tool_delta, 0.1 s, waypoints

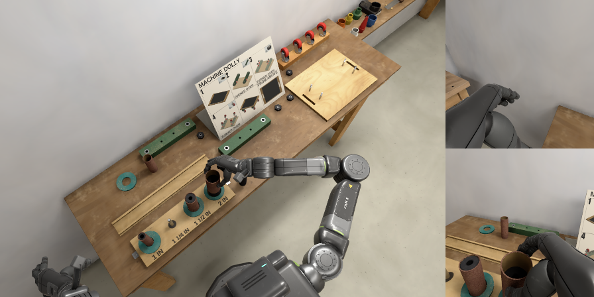R -62 1042 423, -52 81 -26, -62 -15 77, 50, tips 15 12 124, 24 77 125, 6 76 125, -10 43 56, -22 42 51. L -469 888 106, -15 82 55, 98 17 2, 96, tips 15 12 123, 21 -106 124, 4 -106 125, -13 -107 122, -28 -104 102. Base. Camera 1200, -2 89 46, 100 3 0

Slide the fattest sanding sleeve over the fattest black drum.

R479495530499498500486t501511499i499495499m500496499r500500500l501500500 L500500500500501500500 B500500500
